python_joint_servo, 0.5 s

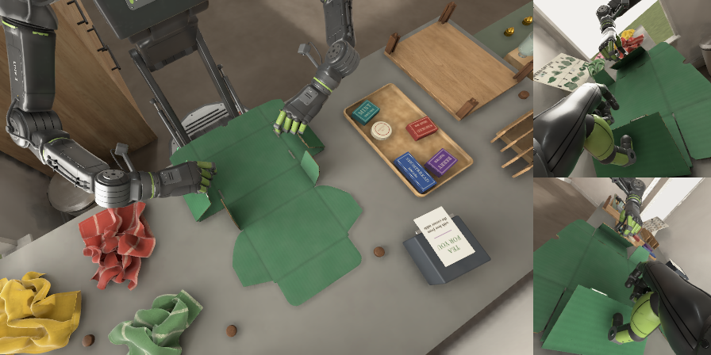R joints 23 40 -29 94 93 -66 -63, 439 -144 49, 5 31 -95, 18 93 32, 30, tips 16 16 107, 16 78 108, 6 44 74, -10 40 66, -22 39 60. L joints 31 47 -45 96 100 -54 -62, 433 131 49, 5 -31 -95, -17 94 -31, 29, tips 16 -16 107, 16 -78 107, 6 -43 74, -10 -40 66, -21 -39 60. Torso joints 409. Base. Camera 795 -122 741, -36 16 -92, 53 84 -6
right.servo_j([0.396, 0.699, -0.505, 1.648, 1.622, -1.145, -1.092])
right.gripper.move(0.030)
right.move_thumb(0.016, 0.016, 0.107)
right.move_index(0.016, 0.078, 0.108)
right.move_middle(0.006, 0.044, 0.074)
right.move_ring(-0.010, 0.040, 0.066)
right.move_little(-0.022, 0.039, 0.060)
left.servo_j([0.536, 0.822, -0.786, 1.684, 1.750, -0.951, -1.080])
left.gripper.move(0.029)
left.move_thumb(0.016, -0.016, 0.107)
left.move_index(0.016, -0.078, 0.107)
left.move_middle(0.006, -0.043, 0.074)
left.move_ring(-0.010, -0.040, 0.066)
left.move_little(-0.021, -0.039, 0.060)
torso.move(0.409)
base.move(0.000, 0.000, 0.000)

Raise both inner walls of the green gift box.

right.servo_j([0.389, 0.774, -0.493, 1.739, 1.600, -1.163, -1.006])
right.gripper.move(0.029)
right.move_thumb(0.016, 0.015, 0.106)
right.move_little(-0.021, 0.039, 0.060)
left.servo_j([0.578, 0.875, -0.790, 1.732, 1.726, -1.001, -1.011])
left.gripper.move(0.030)
left.move_thumb(0.016, -0.015, 0.107)
left.move_index(0.016, -0.077, 0.107)
